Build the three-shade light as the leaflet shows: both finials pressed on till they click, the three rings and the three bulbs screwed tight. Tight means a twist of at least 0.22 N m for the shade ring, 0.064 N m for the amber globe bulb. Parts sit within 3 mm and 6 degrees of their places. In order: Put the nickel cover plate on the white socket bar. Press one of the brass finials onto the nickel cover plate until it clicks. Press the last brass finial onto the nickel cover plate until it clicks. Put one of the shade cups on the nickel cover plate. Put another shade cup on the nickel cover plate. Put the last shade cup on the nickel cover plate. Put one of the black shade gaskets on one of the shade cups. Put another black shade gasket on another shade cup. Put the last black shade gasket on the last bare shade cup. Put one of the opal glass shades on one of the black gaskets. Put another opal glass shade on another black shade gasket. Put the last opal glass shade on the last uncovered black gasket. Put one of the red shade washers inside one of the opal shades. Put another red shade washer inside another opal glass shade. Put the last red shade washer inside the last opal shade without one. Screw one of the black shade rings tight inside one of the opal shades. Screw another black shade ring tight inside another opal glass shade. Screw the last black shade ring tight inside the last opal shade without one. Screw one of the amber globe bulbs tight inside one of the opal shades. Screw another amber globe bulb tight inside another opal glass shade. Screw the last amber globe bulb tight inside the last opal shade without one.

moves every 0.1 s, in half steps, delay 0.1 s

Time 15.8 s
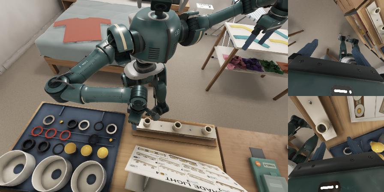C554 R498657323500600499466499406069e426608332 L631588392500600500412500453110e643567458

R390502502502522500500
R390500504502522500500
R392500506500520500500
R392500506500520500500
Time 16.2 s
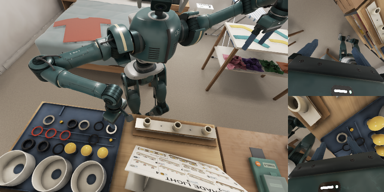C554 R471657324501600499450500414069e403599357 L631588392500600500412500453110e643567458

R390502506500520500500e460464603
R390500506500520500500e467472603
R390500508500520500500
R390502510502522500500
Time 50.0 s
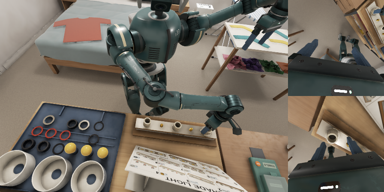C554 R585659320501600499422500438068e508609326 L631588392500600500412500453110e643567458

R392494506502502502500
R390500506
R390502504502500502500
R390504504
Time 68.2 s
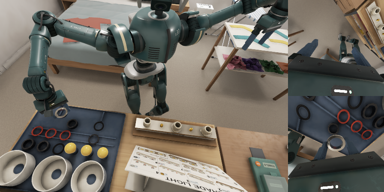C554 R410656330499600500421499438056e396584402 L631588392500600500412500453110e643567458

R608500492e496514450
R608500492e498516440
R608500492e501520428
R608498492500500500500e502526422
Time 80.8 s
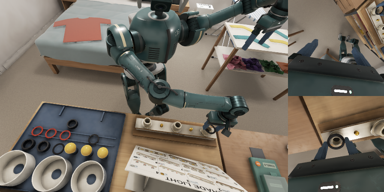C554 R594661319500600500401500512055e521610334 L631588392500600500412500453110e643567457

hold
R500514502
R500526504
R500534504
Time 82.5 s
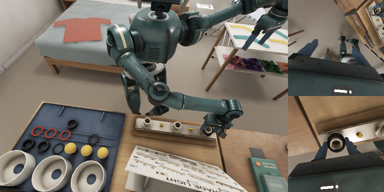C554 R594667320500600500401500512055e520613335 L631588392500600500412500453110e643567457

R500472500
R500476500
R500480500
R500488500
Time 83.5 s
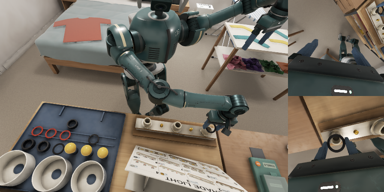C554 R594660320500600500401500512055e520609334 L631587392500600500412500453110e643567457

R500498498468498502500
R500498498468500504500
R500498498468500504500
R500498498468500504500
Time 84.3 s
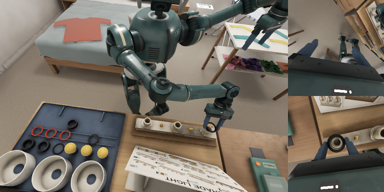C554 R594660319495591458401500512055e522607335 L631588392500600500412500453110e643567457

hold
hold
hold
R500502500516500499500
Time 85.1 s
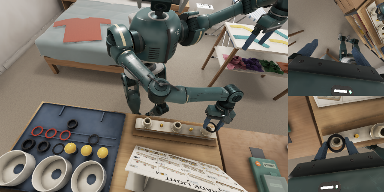C554 R594660320497598480401500512055e520608334 L631588392500600500412500453110e643567457

R500500502534500495500
R500500500520500497500
hold
hold
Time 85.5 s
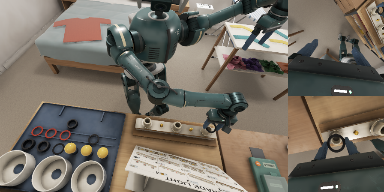C554 R594660320500600495401500512055e520609334 L631588392500600500412500453110e643567457

hold
hold
R500504500490500499500
R500508498478500498500
R500510498470500496500
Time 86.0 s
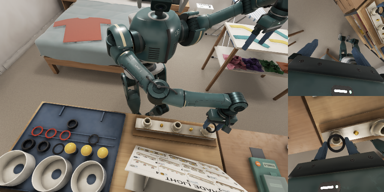C554 R594660320500600492401501512055e519609333 L631588392500600500412500453110e643567457

R500508496470500496500
R500506496469500494500
R502504498471500494500
R500506498474500496500
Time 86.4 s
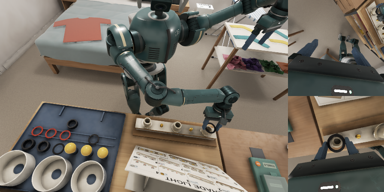C554 R594662319503596471401507511055e517609331 L631588392500600500412500453110e643567457

R500506498476500498500
hold
R500502500496500498500
R500500500
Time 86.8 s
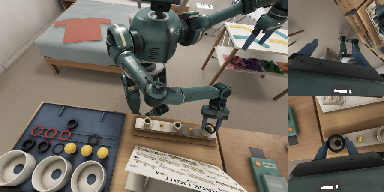C554 R594663319505589456401511510055e517609331 L631588392500600500412500453110e643567457

hold
hold
R500502502
R500506502
R500512502
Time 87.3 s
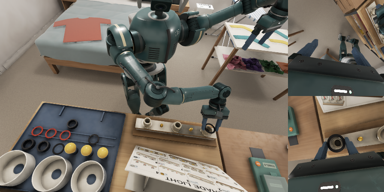C554 R594663319506589455401511510055e517610331 L631588392500600500412500453110e643567457

R500514500
R500516500
R500518500
R500518500
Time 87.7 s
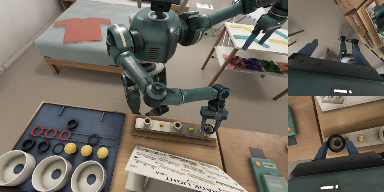C554 R594666319506589456401511510055e517611332 L631588392500600500412500453110e643567457

R500514500
R500508500
hold
hold
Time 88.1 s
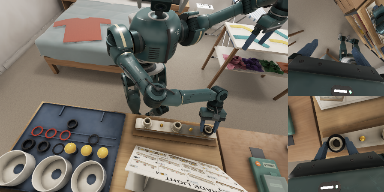C554 R594669319506589455401511510055e517612332 L631588392500600500412500453110e643567457

hold
R500500500500500500514
hold
hold
hold
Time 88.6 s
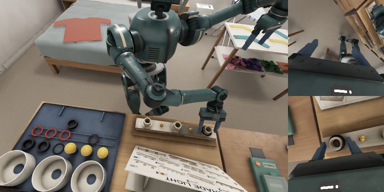C554 R594669319506589455401511510069e517612332 L631588392500600500412500453110e643567457

hold
hold
R500484500
R496466500
R474452500
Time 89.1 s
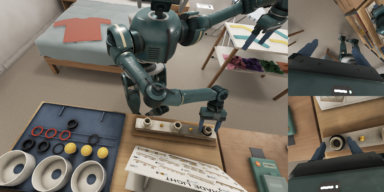C554 R594666319506589455401511510069e517612332 L631588392500600500412500453110e643567457

R446450498
R419462496
R401478495502502500500
R391492496506506500500
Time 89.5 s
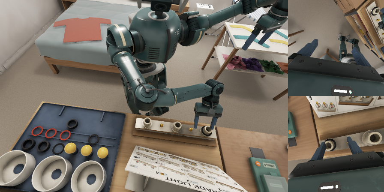C554 R581657319506589455401512510069e507607325 L631588392500600500412500453110e643567457

R389498496508508499500
R389502494508508499500
R389504492510510499500
R389504492510512499500
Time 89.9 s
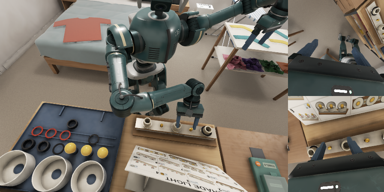C554 R558656317506591459402513515069e486608318 L631588392500600500412500453110e643567458

R391504490510512499500
R391504490510510499500
R391502488510510497500
R391502488512512497500
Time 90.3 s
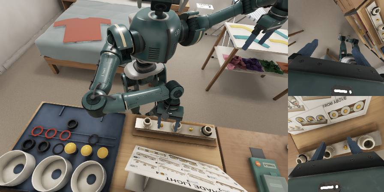C554 R534657315504594465404513524069e462609317 L631588392500600500412500453110e643567458

R391502486512512499500
R393502486510510499500
R393502486510510499500
R393502486510512499500
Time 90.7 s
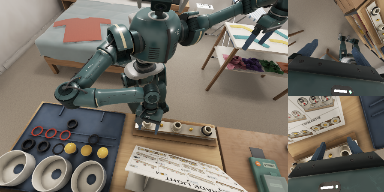C554 R511657312503596471406513532069e437608325 L631588392500600500412500453110e643567458

R393500484510512499500
R393502484512510499500
R393502484512510499500
R393500484510510499500
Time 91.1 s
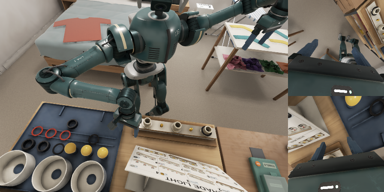C554 R488657308502598479409511540069e417605339 L631588392500600500412500453110e643567458

R395500484510510499500
R395500484510510499500
R395502484510510499500
R395502484510510499500
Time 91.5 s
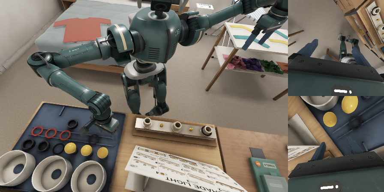C554 R465657305502599486412508548069e404600355 L631588392500600500412500453110e643567458

R392500482510510501500
R392500482510510501500e483494537
R393502484510510501500
R395500484510510499500
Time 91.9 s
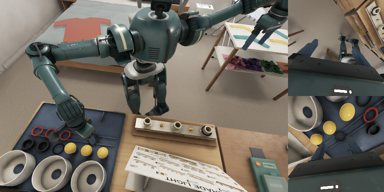C554 R442657301501600493416504554069e399597366 L631587392500600500412500453110e643567458

R395502484508508501500
R394504482506506502500
R394510482504504502500
R402528481
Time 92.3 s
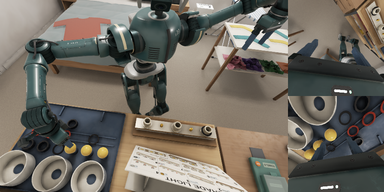C554 R419658297501600499419501559069e398596370 L631588392500600500412500453110e643567458

R417548484
R449564490
R482570495
R500556498
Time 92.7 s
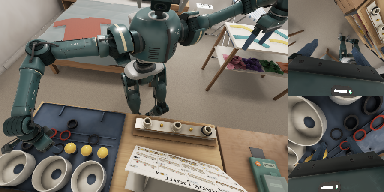C554 R404669295500600500420500559069e399596368 L631588392500600500412500453110e643567458

R500538500
R500518500500502500500
hold
R502500500
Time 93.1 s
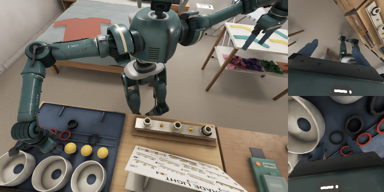C554 R404676295500600500420500560069e399597366 L631588392500600500412500453110e643567458

hold
hold
hold
R500512502
R500524502
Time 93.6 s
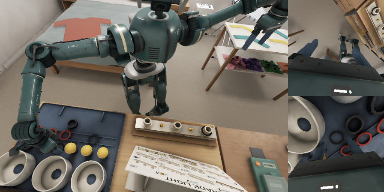C554 R404676295500600500420500560069e399597366 L631588392500600500412500453110e643567458

R500530502
R502530502
R500528504
R500520500
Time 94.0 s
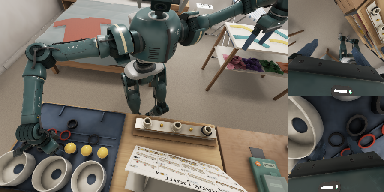C554 R404681295500600500420500560069e400597364 L631588392500600500412500453110e643567458

R500510500
hold
hold
R500502500500500500476
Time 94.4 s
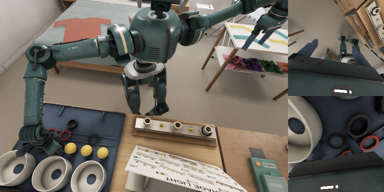C554 R404684295500600500420500560069e400598363 L631588392500600500412500453110e643567458

hold
hold
hold
hold
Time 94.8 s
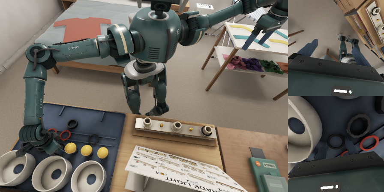C554 R404684295500600499420500560054e400598363 L631588392500600500412500453110e643567458

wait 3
R500486500e495502508
R500466500e493502515
R500440500
R502422502
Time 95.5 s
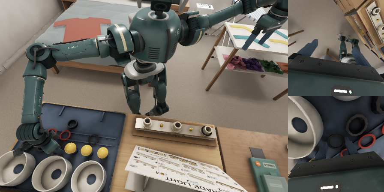C554 R404679295500600500420500560054e400598365 L631587392500600500412500453110e643567458

R512410503
R533412506
R561434512502498500500
R587462516
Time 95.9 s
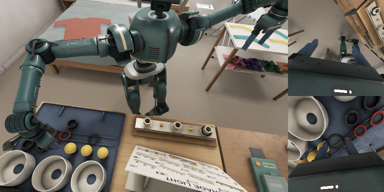C554 R409661296500600499420500560054e398596370 L631588392500600500412500453110e643567458

R604482518500496500500
R606494520500494500500
R606498520502492498500
R606500518502492498500
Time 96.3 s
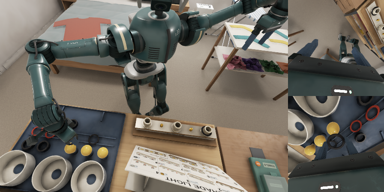C554 R431657300499600499418500557054e398596369 L631588392500600500412500453110e643567458

R606500518500492500500
R606500520500490500500
R606500520500490500500
R606500518500490500500
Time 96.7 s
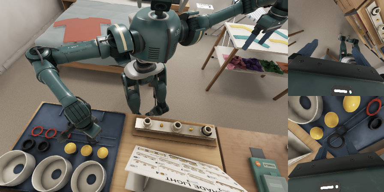C554 R453657305499600500414500551054e402598361 L631588392500600500412500453110e643567458

R606500518500492500500
R606500520500492500500
R606500520500490500500e551516432
R606500518500490498500e557510434
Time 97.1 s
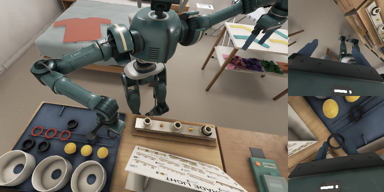C554 R476657309499600500411500546054e410603347 L631588392500600500412500453110e643567458

R603498516500490498500
R604500518500492500500
R606500518500492500500
R606500520500490500500
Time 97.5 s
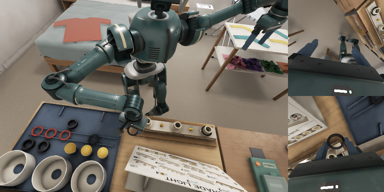C554 R499657313500600500408500540054e424605333 L631588392500600500412500453110e643567458

R606500520500490500500
R606500518498492500500e595506457
R606500518498492498500e600502465
R606500518500492498500e604504472
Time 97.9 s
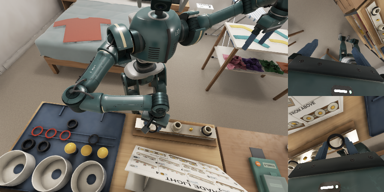C554 R522657317499600499406500534054e445608322 L631587392500600500412500453110e643567458

R606502518500492500500e607506480
R602502519e605504488
R590508517e590504495
R575512514500498498500e574504501
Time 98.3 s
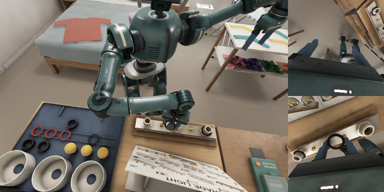C554 R544658321499600500404499529054e467609317 L631588392500600500412500453110e643567458

R551514508
R528516504
R510512503
hold
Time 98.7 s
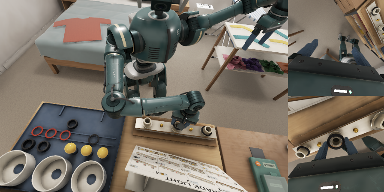C554 R554661323500600500404500528054e479610317 L631588392500600500412500453110e643567458

R500500500
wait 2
R502502504
R503506508
R503510508
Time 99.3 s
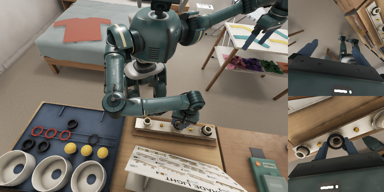C554 R554661324500600500404500529054e479611317 L631588392500600500412500453110e643567458

R500512502
R500516500
R500518500
R500520500
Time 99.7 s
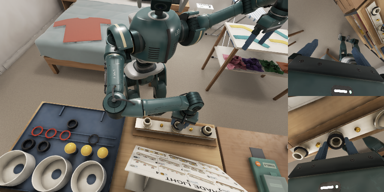C554 R554664324500600500404500528054e480612318 L631588392500600500412500453110e643567458

R500524500
R500526500
R500524500
R500514500
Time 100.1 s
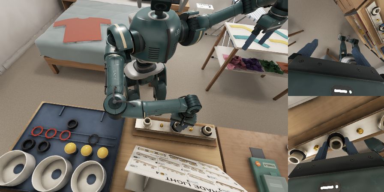C554 R554669324500600500404500528054e479614318 L631588392500600500412500453110e643567458

hold
hold
R500502500500500500515
hold
hold
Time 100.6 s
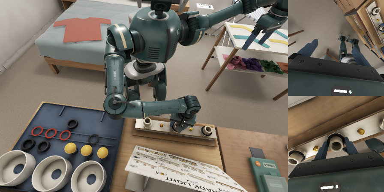C554 R554670324501600500404501528056e479615318 L631588392500600500412500453110e643567458

hold
R500500500
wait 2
R500482500
R496464500
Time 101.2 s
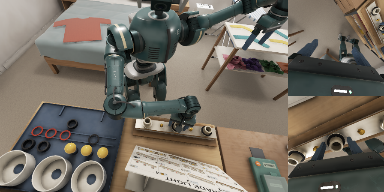C554 R554671324500600500404500529069e479615318 L631588392500600500412500453110e643567458

R478448496
R455444493
R427456489
R405474485500498502500
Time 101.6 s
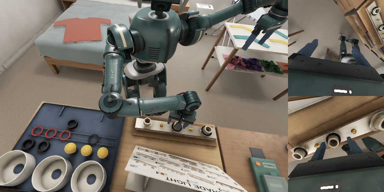C554 R550661324501600500404501528069e475611317 L631588392500600500412500453110e643567458

R395488484500496502500
R393496484502494500500
R393500486502494500500
R393500484502494502500
